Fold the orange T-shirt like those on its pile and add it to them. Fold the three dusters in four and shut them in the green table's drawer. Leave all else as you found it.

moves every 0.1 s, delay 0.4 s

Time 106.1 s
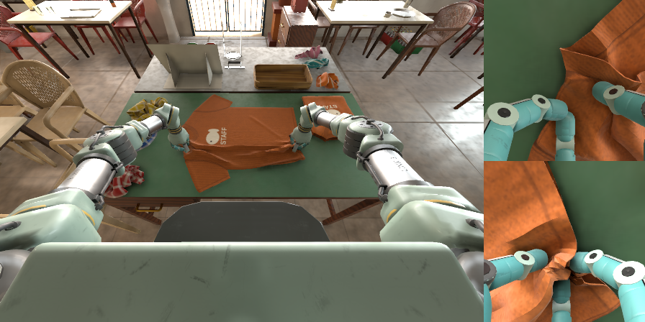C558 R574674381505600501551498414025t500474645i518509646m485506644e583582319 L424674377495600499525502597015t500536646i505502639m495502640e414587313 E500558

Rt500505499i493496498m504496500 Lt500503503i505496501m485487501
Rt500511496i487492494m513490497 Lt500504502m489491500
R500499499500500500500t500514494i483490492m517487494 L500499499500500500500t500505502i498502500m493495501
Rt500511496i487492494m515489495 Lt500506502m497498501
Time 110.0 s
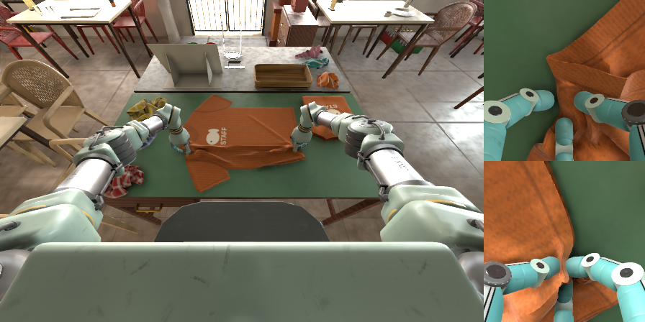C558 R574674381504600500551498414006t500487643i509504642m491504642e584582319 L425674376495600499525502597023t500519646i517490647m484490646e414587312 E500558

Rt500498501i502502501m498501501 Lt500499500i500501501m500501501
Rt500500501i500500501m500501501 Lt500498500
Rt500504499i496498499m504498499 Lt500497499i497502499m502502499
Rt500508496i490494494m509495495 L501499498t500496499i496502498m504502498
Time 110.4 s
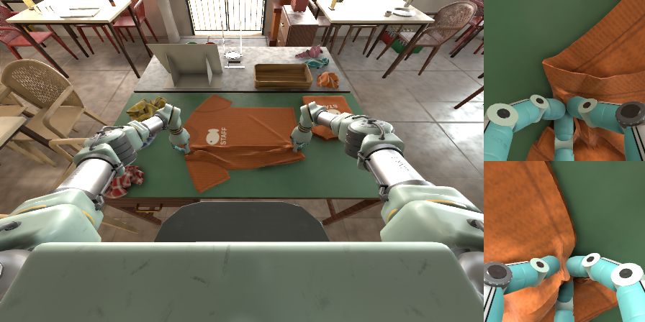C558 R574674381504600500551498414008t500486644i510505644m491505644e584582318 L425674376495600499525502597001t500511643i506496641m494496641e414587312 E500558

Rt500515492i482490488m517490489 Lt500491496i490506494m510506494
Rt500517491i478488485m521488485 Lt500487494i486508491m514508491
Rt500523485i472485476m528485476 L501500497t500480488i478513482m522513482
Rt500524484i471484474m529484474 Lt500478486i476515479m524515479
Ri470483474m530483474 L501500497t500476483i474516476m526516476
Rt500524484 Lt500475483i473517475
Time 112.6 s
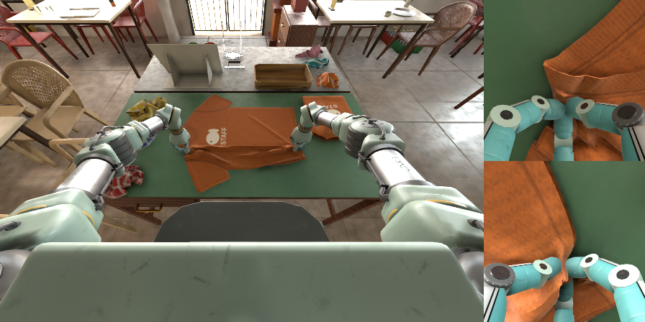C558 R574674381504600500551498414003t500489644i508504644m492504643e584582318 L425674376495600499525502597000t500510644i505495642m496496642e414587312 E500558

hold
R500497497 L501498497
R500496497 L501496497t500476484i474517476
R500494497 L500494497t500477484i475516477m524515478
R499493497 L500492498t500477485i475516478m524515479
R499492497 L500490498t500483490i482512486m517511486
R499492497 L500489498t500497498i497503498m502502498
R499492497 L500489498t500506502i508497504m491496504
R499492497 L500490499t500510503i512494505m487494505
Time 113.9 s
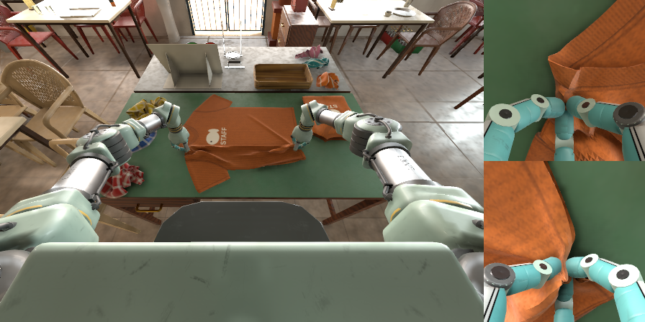C558 R574671380504600500551498414003t500489644i508504644m492504643e586580318 L425671375495600499525502597005t500512645i509495644m492495644e412586312 E500558

R498492497 L501491498t500504500i504498500m496498500
R499492497 L501492498i503498500m497498500
R499491497 L502492498t500505500i504497500m496497500
R499491497 L501492499i503498500
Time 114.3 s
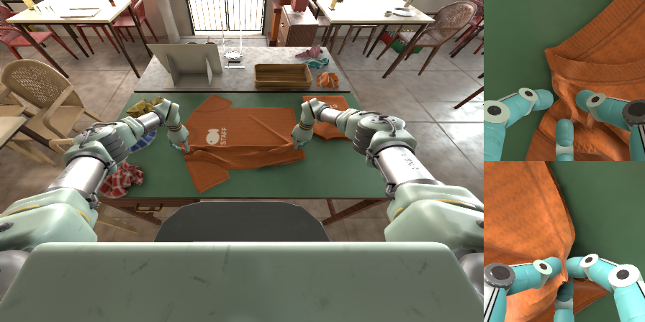C558 R573669380504600500551498414003t500489644i508504644m492504643e588578318 L425668375495600499525502597027t500522647i519489647m481489647e410584312 E500558

R499491498 L502492499t500505500i505497500m495497500
R499492498 L502492498i503499500m497498500
R499492498 L502492498t500505500i505497500m495497500
R499492497 L501492498i503498500m497498500
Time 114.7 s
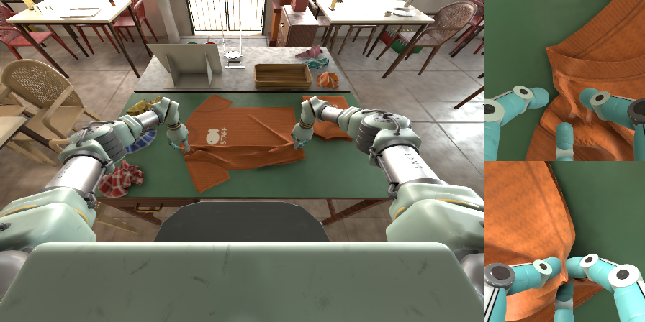C558 R573666380504600500551498414003t500489644i508504644m492504643e590576318 L426666375495600499525502597038t500527647i523486647m477486646e409583312 E500558

R498491497 L502493498t500506500i505497500m495497500
R498491497 L502493498t500503500i503498500m497499500
R499491498 L503493498t500505500i505497500m495497500
R499492498 L502493499i503498500m497498500
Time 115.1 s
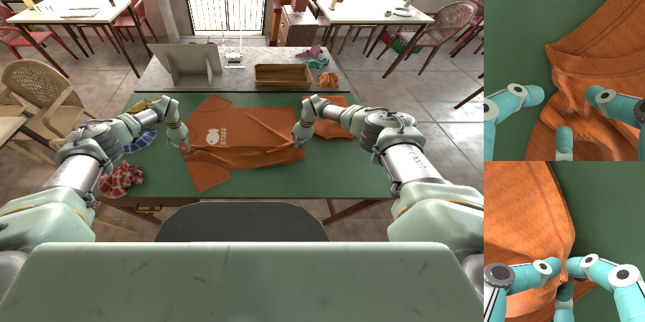C558 R572665380504600500551498414003t500489644i508504644m492504643e590575318 L426664375495600499525502597047t500532647i527484647m473484647e408582312 E500558

R499492498 L503493499t500506500i505497500m495497500
R499492497 L503494499t500503500i503499500m497498500
R499493497 L503494498t500504500i504498500m496498500
R499494497
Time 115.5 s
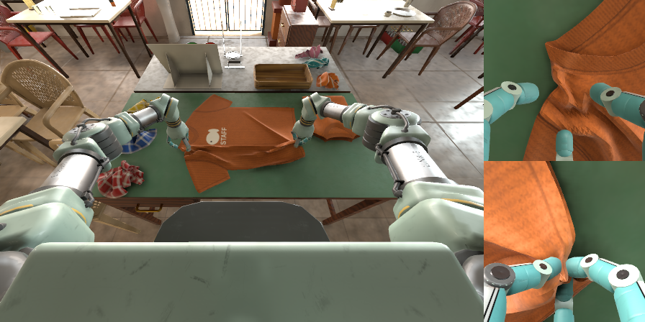C558 R572662379504600500551498414003t500489644i508504644m492504643e592574318 L427662375495600499525502597057t500537647i532481647m468482647e408581312 E500558

hold
hold
hold
hold
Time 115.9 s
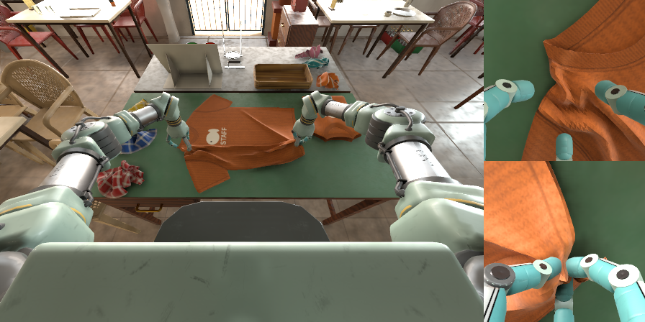C558 R572660379504600500551498414003t500489644i508504644m492504643e593572318 L428661376495600499525502597067t500542647i536479647m464479647e407580312 E500558

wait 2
L500498497t500502500i501499500m498499500
L499498495500501500500t500504500i503498500m497498500
L497500493500502500500t500504500i504498500m496498500
L496501491500503500500t500503500
L496503491500503499500t500504500i504498500m496498500
L496504491500503499500m497498500
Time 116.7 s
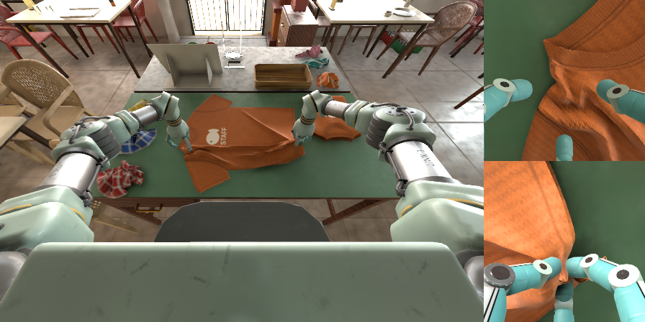C558 R571660379504600500551498414003t500489644i508504644m492504643e593572318 L428661375495600499525502597070t500543647i537479647m463479647e407580312 E500558

L497506492500503499500t500505500i505497500m495497500
L498507493500504500500i503498500m497498500
L498508494500504500500t500505500i505497500m495497500
L498509494500504500500
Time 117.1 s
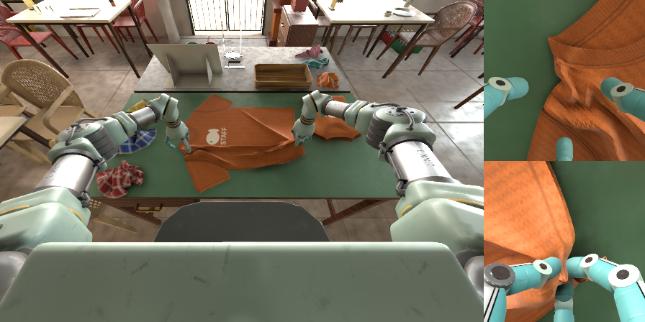C558 R571660379504600500551498414003t500489644i508504644m492504643e593572318 L427661373495600499527502596078t500547647i541477647m459477647e405580311 E500558

L498510495500503499500t500506500i505497500m495497500
L499511496500503499500t500504500
L500514498
L501517498
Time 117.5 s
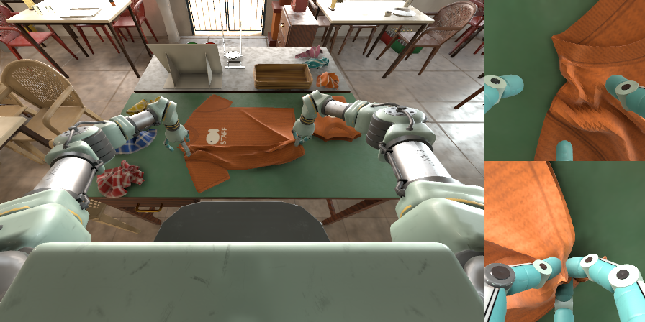C558 R571660379504600500551498414003t500489644i508504644m492504643e593572318 L426664372496600499531502595088t500552647i545474647m455474647e404581309 E500558

L501517498
L501514498
L500509498
L500505498
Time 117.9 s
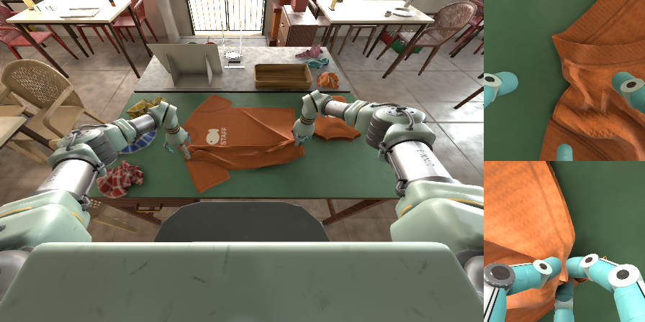C558 R571660379504600500551498414003t500489644i508504644m492504643e593572318 L425668371497600499534502594098t500557647i550471647m450471647e404584309 E500558

L500502498
hold
R500498499
hold
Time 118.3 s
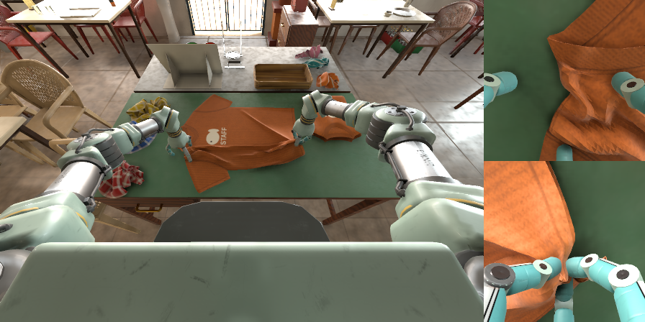C558 R571660379504600500551498414003t500489644i508504644m492504643e593572318 L425673371497600499535502594099t500557647i550471647m450471647e407587309 E500558

hold
L500501498
Lt500499500i499501500m502501501
L501501498
Lt500498500i499500500
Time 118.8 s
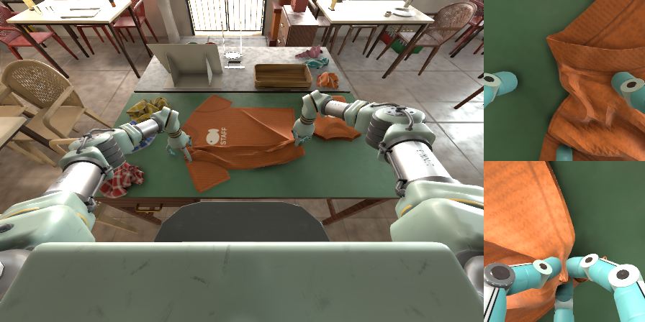C558 R571660379504600500551498414003t500489644i508504644m492504643e593572319 L425674371497600499535502594099t500557647i550471647m450471646e407587309 E500558

L502501498t500486499i485508499m516510499
Lt500473496i469518494m532519494
Lt500463491i458525485m544527485
L501501498t500466489i464521483m537522483
Lt500478494i481511492m520512491
L502498498t500493500i496502500m505503500
L502498498t500510505i511492508m490493507
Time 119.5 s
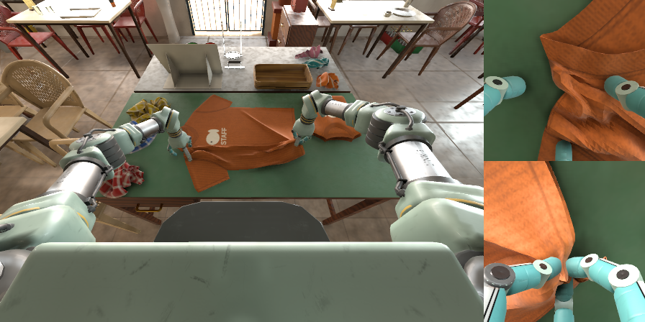C558 R571660379504600500551498414003t500489644i508504644m492504643e593572319 L426674371497600499535502594071t500545646i537479646m462478646e407587309 E500558

Lt500517506i519488509m481488509
L502498499t500527505i529483509m470483509
Lt500536503i521488505m478488505
L502500499
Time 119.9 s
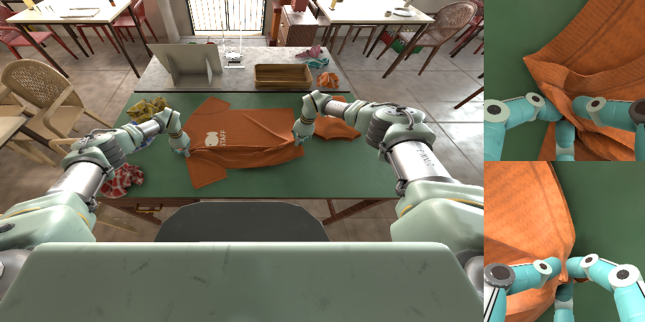C558 R571660379504600500551498414003t500489644i508504644m492504643e593572318 L426674371497600499535502594009t500517640i509496636m491495637e408587309 E500558

Lt500517500i503498500m495498500
L502502498t500502500
L502501498t500492500i498501500m501501501
L502501498t500488500
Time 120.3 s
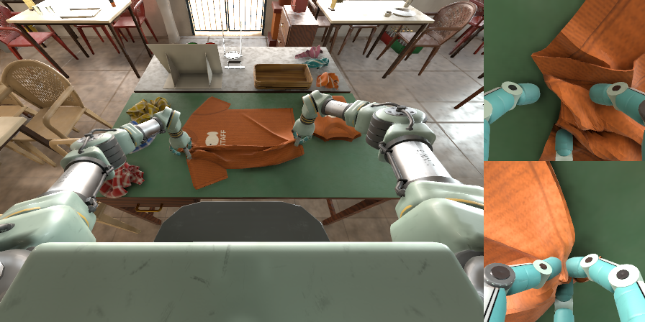C558 R572660380504600500551498414003t500489644i508504644m492504643e593572319 L427674371497600499535502594062t500541646i534481647m468481646e408587309 E500558

L503501498t500488500i496502500m502502501
Lt500488500
Li499501500m499501500
L501501498t500488498i484510495m515510496
